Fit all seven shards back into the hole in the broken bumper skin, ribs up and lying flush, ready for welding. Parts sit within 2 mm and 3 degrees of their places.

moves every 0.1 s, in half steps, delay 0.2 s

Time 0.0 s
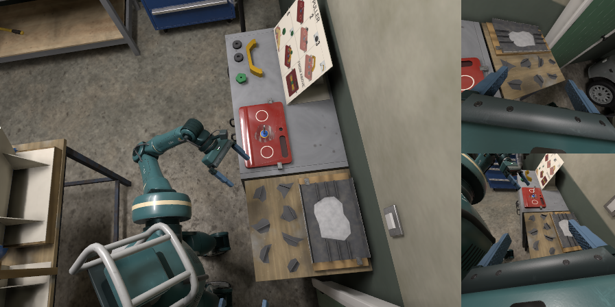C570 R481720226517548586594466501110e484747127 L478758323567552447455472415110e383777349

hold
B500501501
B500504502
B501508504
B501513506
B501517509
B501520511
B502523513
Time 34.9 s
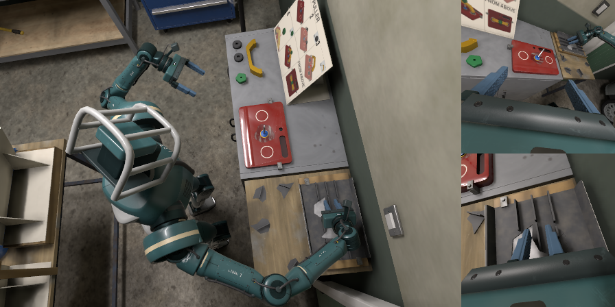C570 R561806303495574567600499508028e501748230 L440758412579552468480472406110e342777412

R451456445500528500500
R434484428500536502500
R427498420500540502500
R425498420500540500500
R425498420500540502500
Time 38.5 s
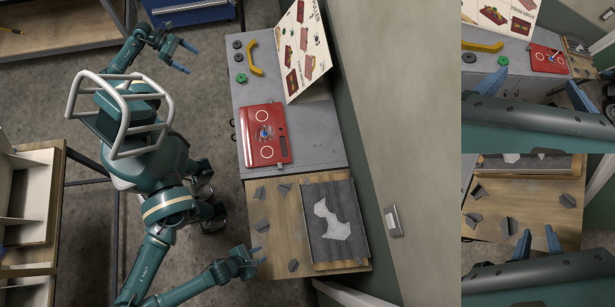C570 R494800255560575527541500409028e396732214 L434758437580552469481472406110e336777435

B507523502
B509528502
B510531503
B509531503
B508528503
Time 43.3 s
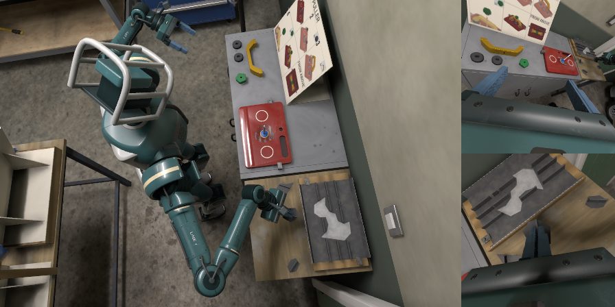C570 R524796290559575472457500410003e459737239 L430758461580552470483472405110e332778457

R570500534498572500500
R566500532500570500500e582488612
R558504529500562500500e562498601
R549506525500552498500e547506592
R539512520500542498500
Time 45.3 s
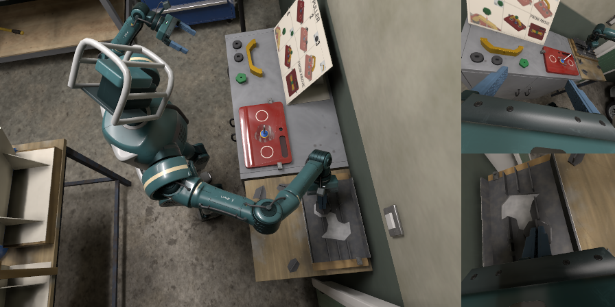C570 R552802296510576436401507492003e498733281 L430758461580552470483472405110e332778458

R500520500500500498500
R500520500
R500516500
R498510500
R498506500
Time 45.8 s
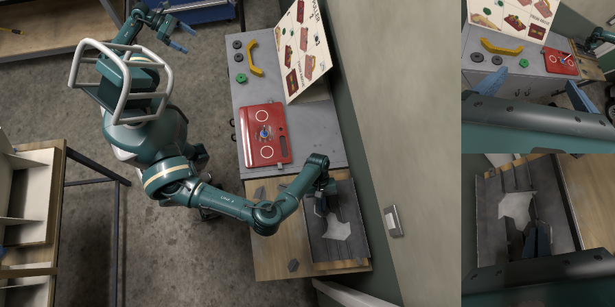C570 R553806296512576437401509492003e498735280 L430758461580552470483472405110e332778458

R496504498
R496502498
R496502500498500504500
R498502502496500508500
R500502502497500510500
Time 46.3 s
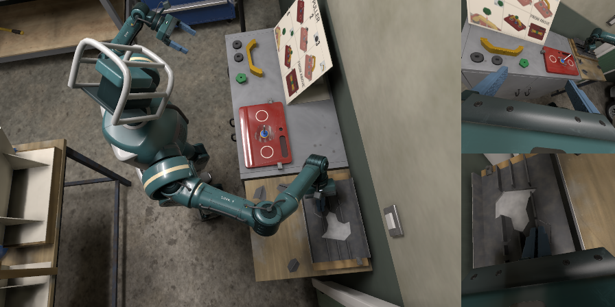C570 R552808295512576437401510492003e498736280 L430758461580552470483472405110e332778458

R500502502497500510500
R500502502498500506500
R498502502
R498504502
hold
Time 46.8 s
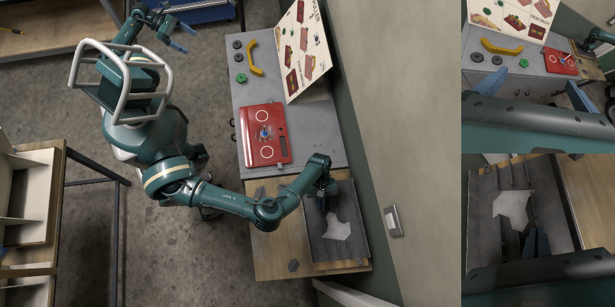C570 R552809295507575434400502492003e499737283 L430758461580552470483472405110e332778458

R498506502
hold
hold
R498502502
R498502502500500502525
R498500502
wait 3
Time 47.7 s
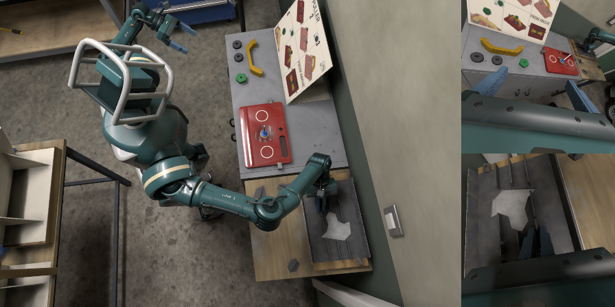C570 R552809296506575434400501492014e499737284 L430758461580552470483472405110e332778458

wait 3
R500498500
hold
R500496500
R500484500
R500470502500498500500
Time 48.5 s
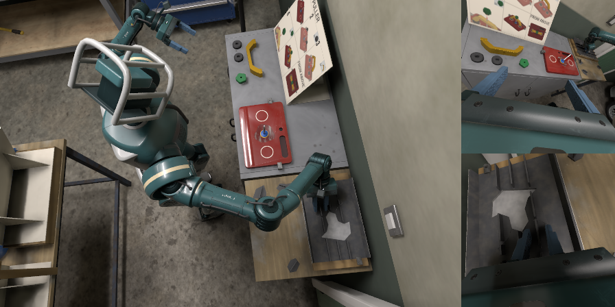C570 R552808296506575434400501492028e499737284 L430758461580552470483472405110e332778458

R490450509500490500500
R477440515500478500500
R456456530500456500500
R438480543500438500500e475474451
R429496552500430500500e475480455
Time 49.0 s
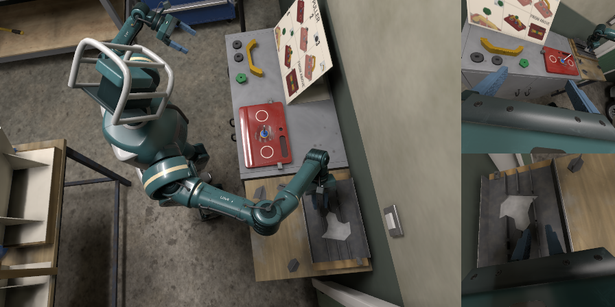C570 R549798298512575435401501484028e497732279 L430758461580552470483472405110e332778458

R425500554500428500500
R425504554498430502500
R429504552498434500500
R437510548500442500500
R446518539500452502500e493504490
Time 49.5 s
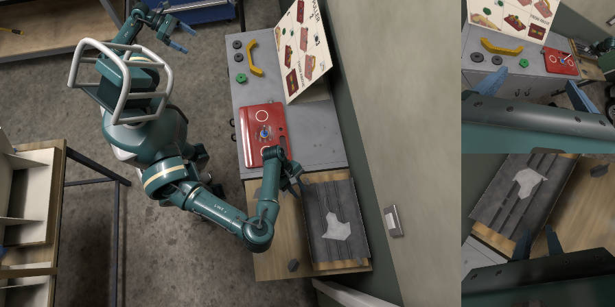C570 R531796311549574454430501428028e491728268 L430758461580552470483472405110e332777457

R462530530500466502500e502506500
R475536519500478500500e506512508
R486534509500488500500
R494526504
R500514500
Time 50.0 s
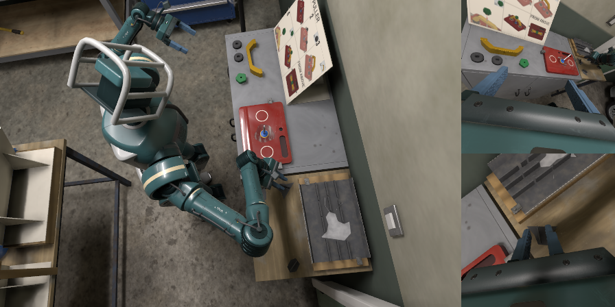C570 R518802321563574476464500407028e490730266 L430758461580552470483472405110e332777457

hold
hold
hold
hold
R510510499
R520520499500502500500e502514500
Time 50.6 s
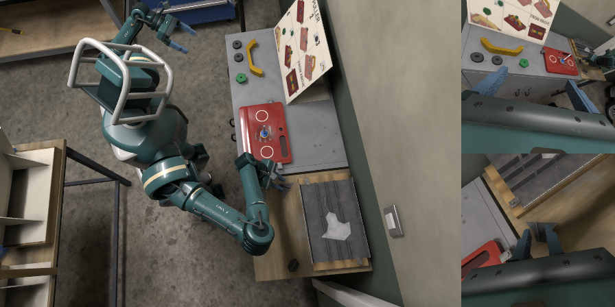C570 R518806321564574477466500406028e491732267 L430758461580552470483472405110e332777457

R520528499e502524498
R516532497e500522500
R510526497
R504518500
R500510500
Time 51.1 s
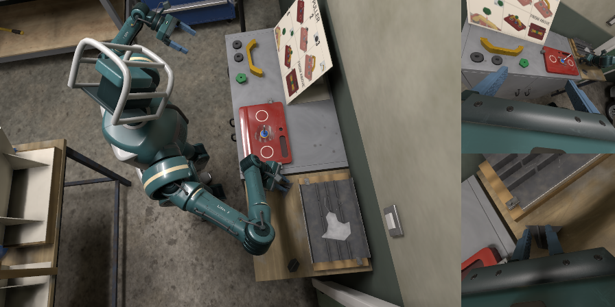C570 R522812320563574476465500406028e491736267 L430758461580552470483472405110e332778457

R500504500
hold
R500500500500500500472
hold
hold
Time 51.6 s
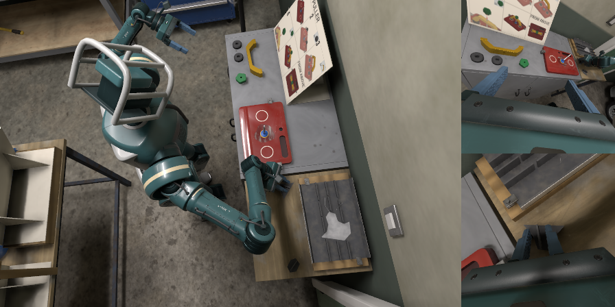C570 R522814320563574477465500406026e491737268 L430758461580552470483472405110e332778458

hold
hold
hold
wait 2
R500478500
R502452500
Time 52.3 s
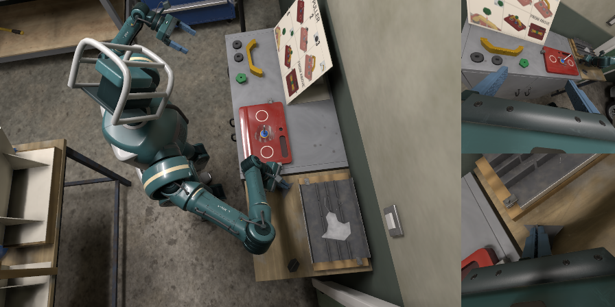C570 R522814320563574476465500406003e491737268 L430758461580552470483472405110e332778458

R510428491500506500500
R521420481500516500500
R547442453500536500500e489472489
R572474428498554500500
R584492417498564500500
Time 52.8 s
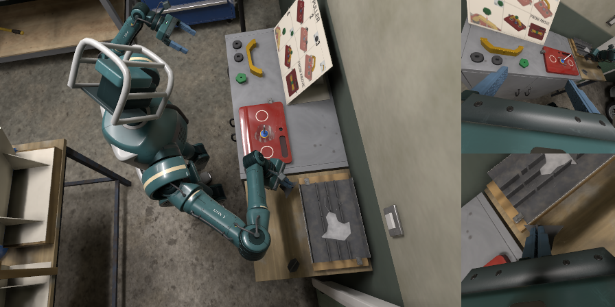C570 R525798317561574472457500410003e488732263 L430758461580552470483472405110e332778458

R583500415498566500500
R583500415498566500500
R582502417498566500500
R574502426498560498500e529506546
R565504436498552498500e529508550
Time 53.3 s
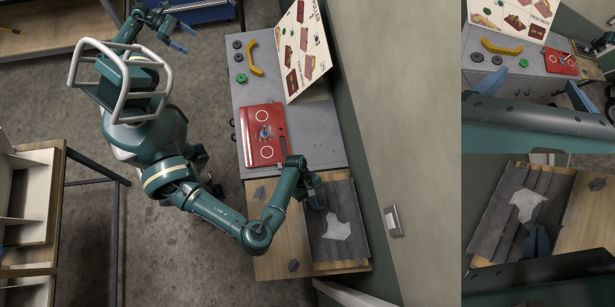C570 R548796294533574441413499451003e490731266 L430758461580552470483472405110e332777457

R553508449500542498500e527514549
R540516462500532500500
R525520477498518500500
R512520491498506498500
R504514498500502498500
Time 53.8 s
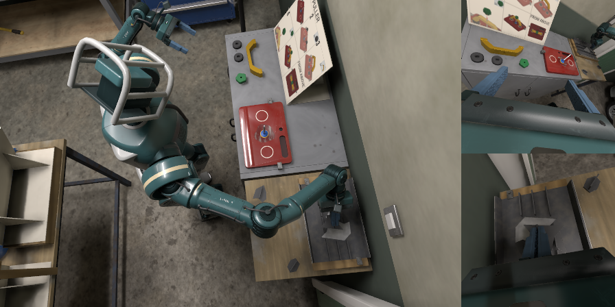C570 R562799280506574433400499490003e497734278 L430758461580552470483472405110e332777457

R500508498
hold
hold
hold
R503502484500500498500
R506502468
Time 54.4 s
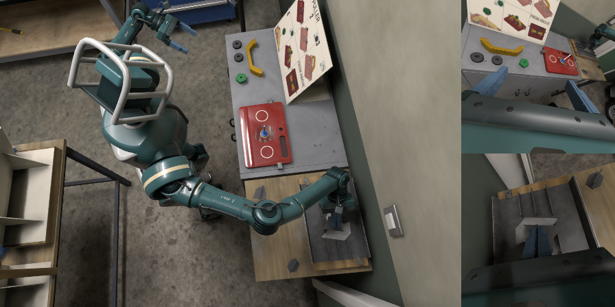C570 R563801279505574433400500492003e498736281 L430758461580552470483472405110e332777457

R506504466500500498500
R505506474
R501512486
R500518496
R500520500
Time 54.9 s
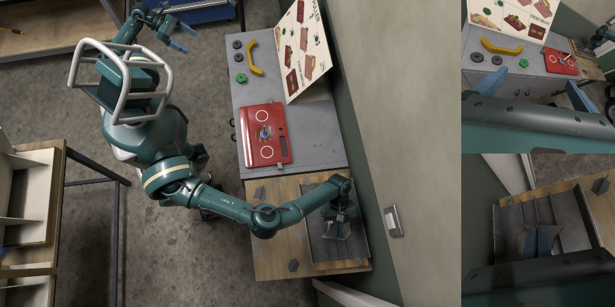C570 R564802273506574433400501492003e497737278 L430758461580552470483472405110e332777457

R500518500
R500518500
R500516500
R500512500
R498506500
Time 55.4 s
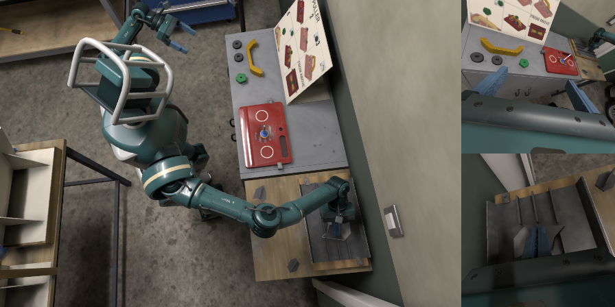C570 R564807272506574433400501492003e497739279 L430758461580552470483472405110e332777457

R496504498
hold
R498504498
R500506498
hold
hold
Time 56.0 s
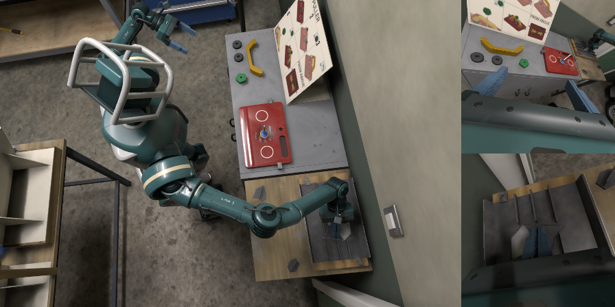C570 R563809272506574433400501492003e497740279 L430758461580552470483472405110e332777457

hold
R500504498
R500500498498500500525
hold
R500500500
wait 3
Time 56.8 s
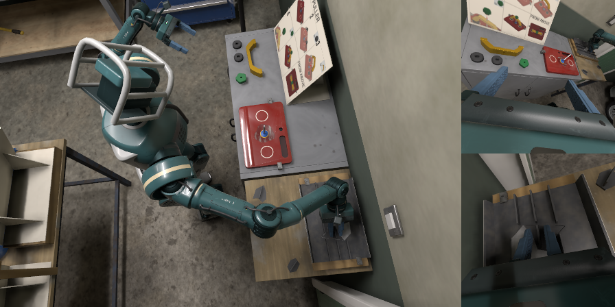C570 R563809272506574433400501492027e497740279 L430758461580552470483472405110e332777457

hold
R500498500
hold
R500498500
R500496500
R500484500
R498470500500498500500
R490450507502484500500
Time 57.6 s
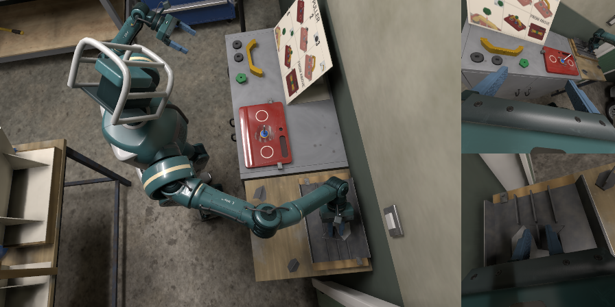C570 R563808272506573432400501492028e497740279 L430758461580552470483472405110e332777457

R479440513502468500500
R463456522500448500500
R452480529500432502500
R444496535502424502500
R444500539502424502500
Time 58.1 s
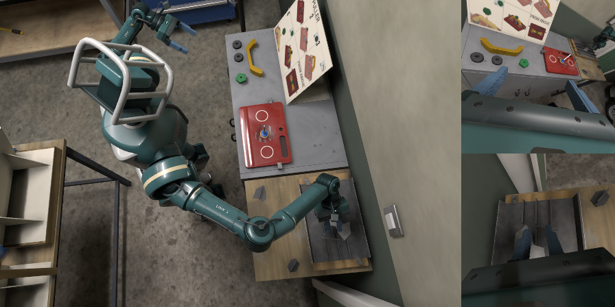C570 R559796275522574436405502469028e490732266 L430758461580552470483472405110e332777457

R442502539502424502500
R442502541502424500500
R440502541502424500500
R438502541500424502500
R438500541500424500500e395528456
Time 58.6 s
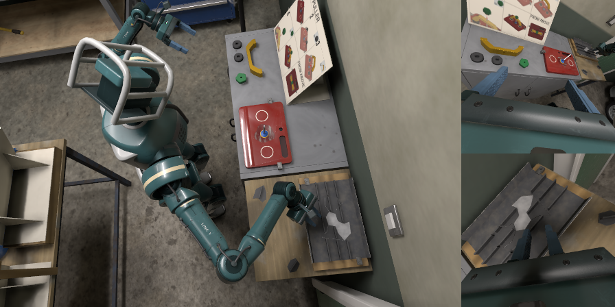C570 R544796285558574466449501414028e469734245 L430758461580552470483472405110e332777457

R436500544500424500500e394532462
R434500544502422500500e398524474
R432502542500422502500e411508481
R432502538500426502500e427496488
R432500538500428500500e446482493
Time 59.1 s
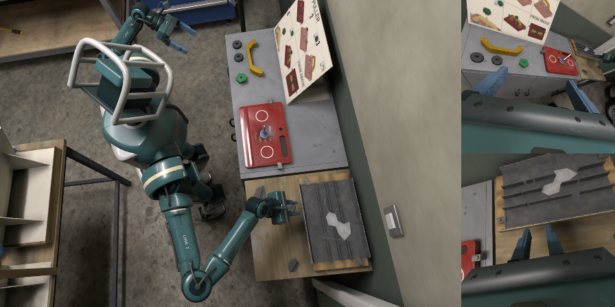C570 R526796296565575513519500402028e442741233 L430758461580552470483472405110e332777457

R432500536500428500500e468462496
R434502534500430502500e486454499 Le498498498
R436506532500434502500
R440512529500436500500
R449518523500446500500
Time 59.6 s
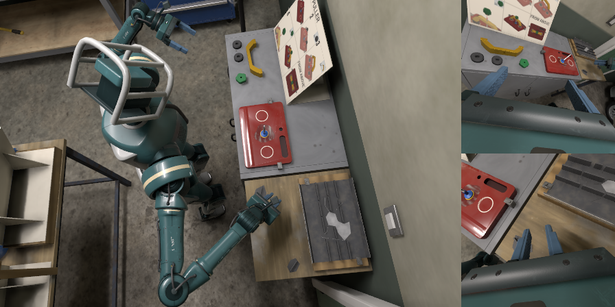C570 R507797306543575550576500435028e429735231 L430758461580552470483472405110e332777457

R461526516500460500500
R474528509500476500500
R490526503500488500500
R498518500
hold
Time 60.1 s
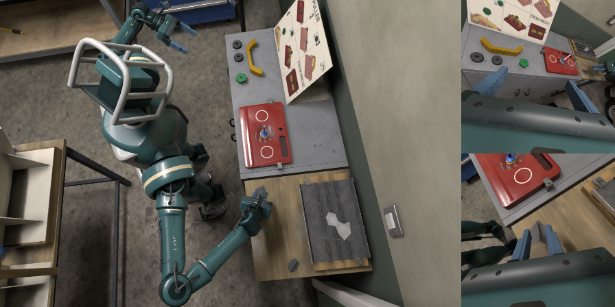C570 R495802312518575563596500473028e431734231 L430758461580552470483472405110e332777457

R500502500
hold
hold
R500510504
R501524512500502500500
R503534514
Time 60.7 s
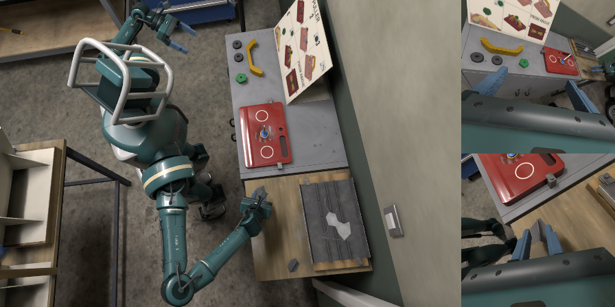C570 R495805312517576563597500475028e433734232 L430758461580552470483472405110e332777457

R501538512
R501534510
R500526506
R500514502
R500504500
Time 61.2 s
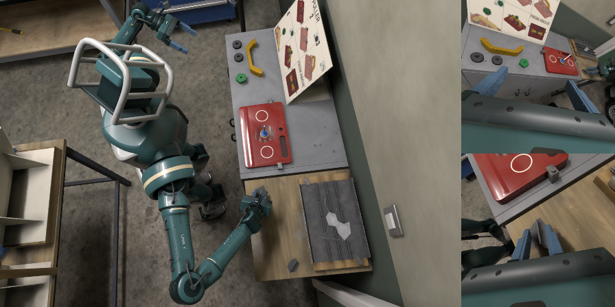C570 R495813315517576563597500474028e440735233 L430758461580552470483472405110e332777457

hold
R500500500500500502472
hold
hold
hold
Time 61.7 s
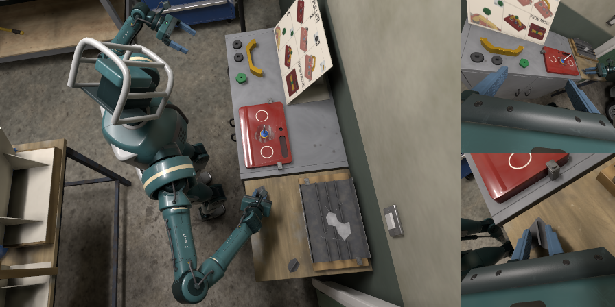C570 R495815316517576563597500474028e442735233 L430758461580552470483472405110e332777457

hold
hold
hold
hold
R500480500e484502497
R502456500e470502494
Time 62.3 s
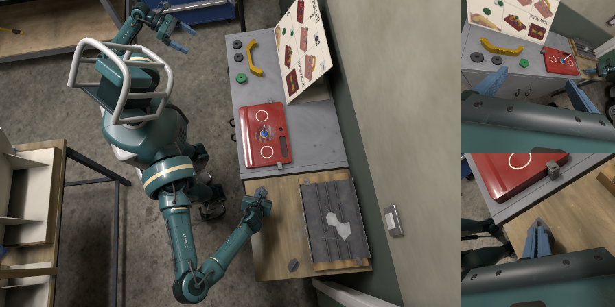C570 R495815316517576563597500474003e442735233 L430758461580552470483472405110e332777457

R506432498500506498500e458500494
R514422495500514500500
R541436488500536500500
R567462478498560500500
R579482474500570500500e514504501
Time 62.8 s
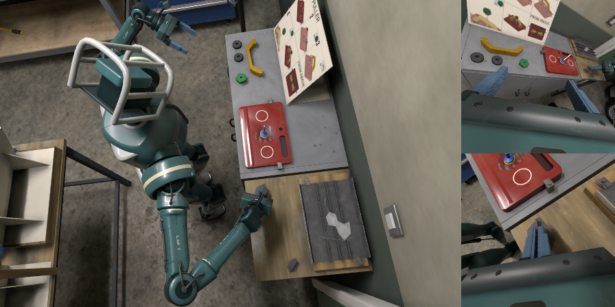C570 R497801315520576562595500469003e434735232 L430758461580552470483472405110e332777457

R577494474500570500500e526518503 Le502502502
R575500472500570500500e538520508
R574502470500572500500
R576502468500574500500
R580500466500578500500
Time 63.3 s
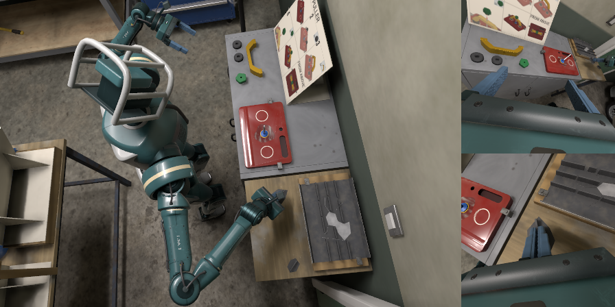C570 R516796308552576539560500420003e438736232 L430758461580552470483472405110e332778458

R580502464500580500500
R578502462498580500500
R574502462498580500500e603490552
R572504464498580500500e602488562
R570504464498580500500e596490571
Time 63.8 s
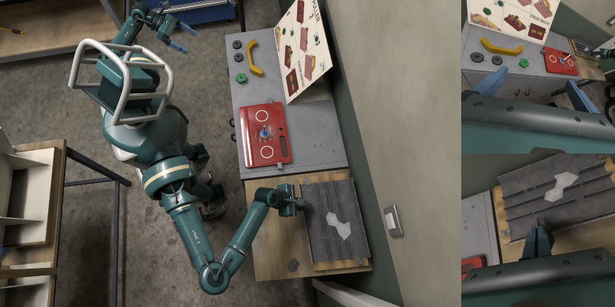C570 R537796299565576496493501400003e461737240 L430758461580552470483472405110e332778458

R568504464498580502500e586494577
R566502466498578502500e579496582
R564502468498578500500
R560504471498574500500
R553506477500566500500
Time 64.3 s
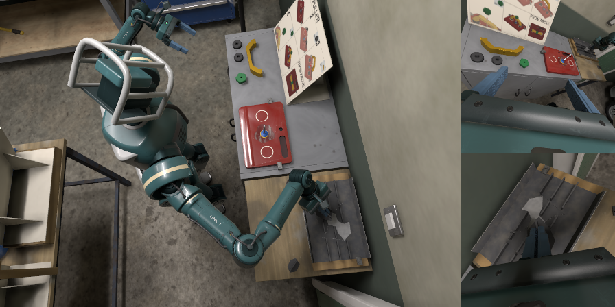C570 R557796289544576452427500432003e485735259 L430758461580552470483472405110e332777457

R545510481500556500500
R537514484500546500500
R525518489500532500500
R512518495500516500500
R504516498500506500500
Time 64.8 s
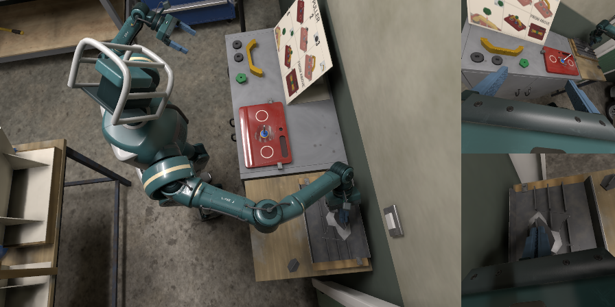C570 R570798283510576436401500484003e499740284 L430758461580552470483472405110e332777457

R502510498
R502506500
hold
R500502500
hold
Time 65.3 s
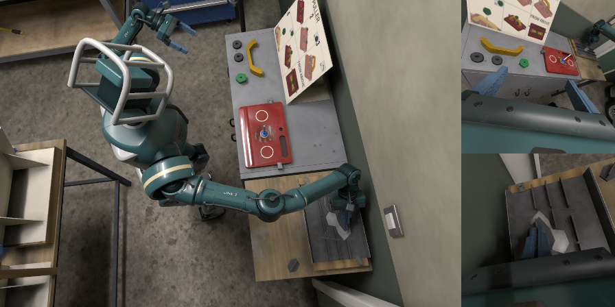C570 R572801282505576435400501492003e501742291 L430758461580552470483472405110e332777457

hold
hold
R499500482498500502500
R498500466496500504500
R498502464496502506500
R498504472496500506500
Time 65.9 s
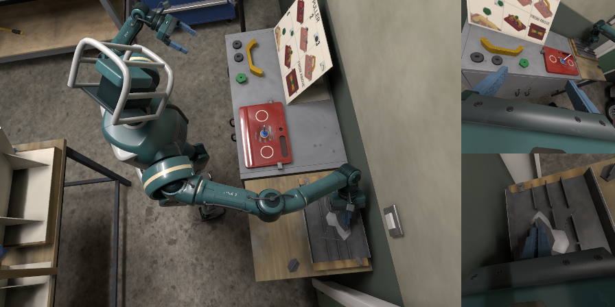C570 R572801281505576435400500492003e501743290 L430758461580552470483472405110e332777457

R499508486496500508500
R500514494496500508500
R500518500
R500518500
R500518500
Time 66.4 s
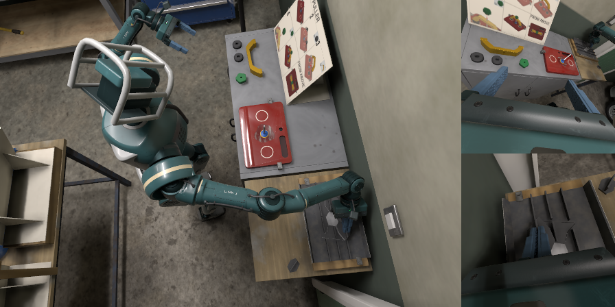C570 R571803275500574432401493493003e501745293 L430758461580552470483472405110e332777457

R500518500
R502512502
R502506502
R502502502
R504500502
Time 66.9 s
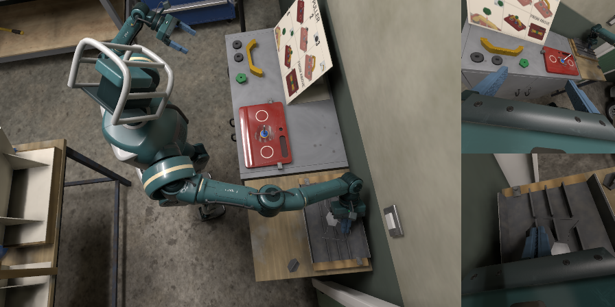C570 R572807275499573432401493493003e501748296 L430758461580552470483472405110e332777457

R504502502502500496500
R500504500503500490500
R498504498505500488500
R498504498505500490500
hold
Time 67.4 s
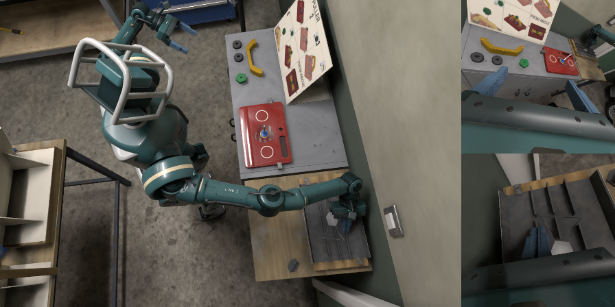C570 R572808275502574433400496492003e501747294 L430758461580552470483472405110e332777457

R502502500
R502504500
R500506500
hold
hold
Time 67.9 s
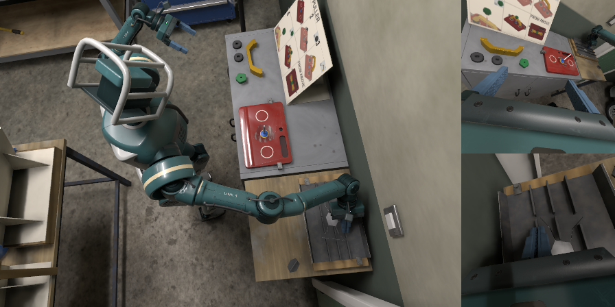C570 R572809275506575434400501493003e500747290 L430758461580552470483472405110e332777457

R500504500
R500500500502500500525
hold
hold
hold
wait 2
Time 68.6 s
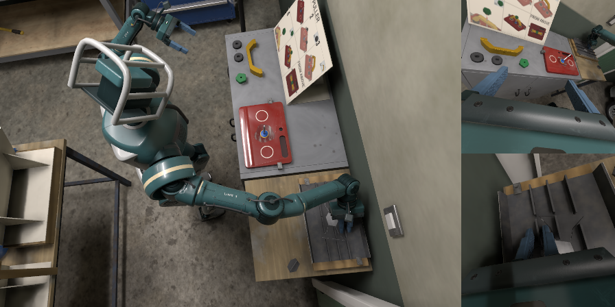C570 R572809275506576435400501492022e500746289 L430758461580552470483472405110e332778457

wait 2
R500498500
hold
R500494500
R500482500
R500466498500498500500
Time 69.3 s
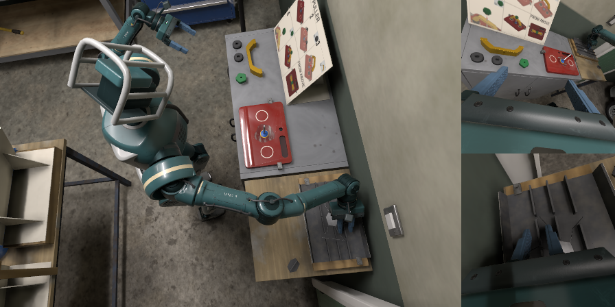C570 R572808275506576435400501493028e500746289 L430758461580552470483472405110e332777457

R491452490500484500500
R481442481500468500500
R470456472498452500500
R462480468500440500500
R456496464500432500500
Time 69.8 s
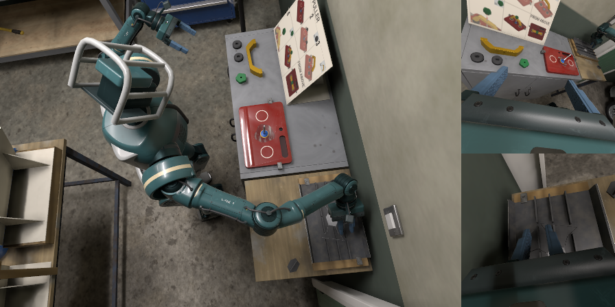C570 R570798273514576436402501480028e496739277 L430758461580552470483472405110e332777457

R452498465500426500500
R448500465500420500500
R446500467500418500500
R444500467500420500500
R444500467500422500500e363508447
